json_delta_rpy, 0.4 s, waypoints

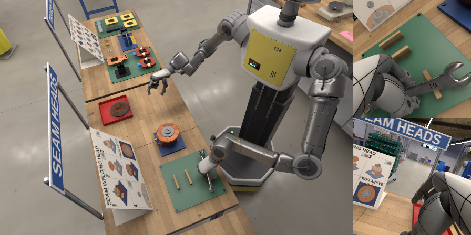R 495 -403 216, 48 13 -87, 81 -44 38, 39, tips 12 13 134, 16 89 135, 7 47 80, -11 44 71. L 543 69 15, -27 6 -96, -92 28 27, 0, tips 17 -43 133, 25 -55 134, 6 -55 134, -11 -64 130. Base. Camera 927 370 1121, -35 -49 -80, -75 65 -7

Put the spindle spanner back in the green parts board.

{"right": {"position": {"x": 0.8, "y": 0.1, "z": 1.0}, "thumb": {"thumb_x": -0.1, "thumb_y": 0.3, "thumb_z": -0.3}, "middle": {"middle_x": 0.0, "middle_y": 0.1, "middle_z": -0.6}, "ring": {"ring_x": 0.0, "ring_y": 0.0, "ring_z": 0.1}}, "left": {"position": {"x": -1.1, "y": 1.5, "z": -1.7}, "rotation": {"roll": 0.1, "pitch": 0.1, "yaw": 0.0}, "grip": 0.29, "thumb": {"thumb_x": -3.3, "thumb_y": 19.6, "thumb_z": 1.2}, "index": {"index_x": 1.8, "index_y": -22.6, "index_z": 0.8}, "middle": {"middle_x": 0.7, "middle_y": -18.8, "middle_z": -0.3}, "ring": {"ring_x": 0.0, "ring_y": -14.0, "ring_z": 1.0}}, "base": {"forward": 0.0, "left": -0.5, "turn_left": 0.0}}
